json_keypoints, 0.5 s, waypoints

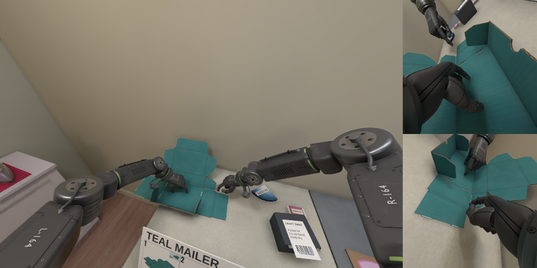R 506 -181 853, -6 -8 -100, 62 78 -10, 0, tips 28 66 80, 24 92 102, 5 34 53, -8 32 49, -18 31 46. L 563 62 814, 0 0 -100, 12 99 0, 42, tips 13 -3 105, 13 -77 105, 5 -37 62, -8 -33 55, -18 -33 50. Base. Camera 139 -10 1450, 83 -8 -55, -10 -100 0
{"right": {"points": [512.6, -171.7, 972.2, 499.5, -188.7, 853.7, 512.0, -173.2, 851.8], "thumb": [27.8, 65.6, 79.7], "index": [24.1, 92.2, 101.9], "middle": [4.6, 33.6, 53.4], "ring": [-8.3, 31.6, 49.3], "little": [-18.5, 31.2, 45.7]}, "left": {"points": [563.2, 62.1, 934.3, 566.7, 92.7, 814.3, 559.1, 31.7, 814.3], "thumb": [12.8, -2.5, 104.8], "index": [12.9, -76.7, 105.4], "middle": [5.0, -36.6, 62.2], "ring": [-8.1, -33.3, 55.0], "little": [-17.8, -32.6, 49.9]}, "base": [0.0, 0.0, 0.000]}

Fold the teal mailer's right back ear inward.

{"right": {"points": [579.0, -173.4, 957.2, 566.2, -190.1, 838.7, 578.2, -174.2, 836.8], "thumb": [27.8, 65.7, 80.0], "index": [24.0, 92.4, 101.9], "ring": [-8.7, 32.0, 48.9], "little": [-18.3, 31.2, 46.0]}, "left": {"points": [563.4, 63.9, 924.6, 566.0, 89.0, 805.1, 560.3, 43.2, 804.2], "thumb": [13.6, -1.9, 105.0], "index": [12.9, -65.2, 106.4], "middle": [5.1, -36.6, 62.4], "ring": [-8.2, -33.4, 54.7], "little": [-17.4, -32.6, 49.1]}, "base": [0.0, 0.0, 0.001]}
